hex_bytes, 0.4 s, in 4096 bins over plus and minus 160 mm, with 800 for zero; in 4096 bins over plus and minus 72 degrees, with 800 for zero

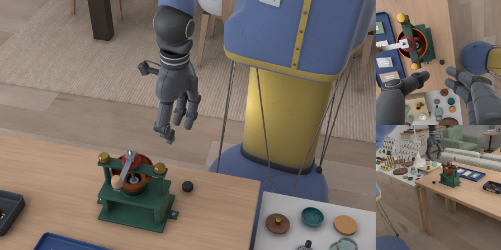R -28 687 759, 0 100 0, 47 0 88, 36, tips 0 -32 177, 15 27 178, -15 26 178. Camera 925, 0 67 74, 100 0 0

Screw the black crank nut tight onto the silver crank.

7688B88EE801803624E1B8008737D48007907E18007947E1
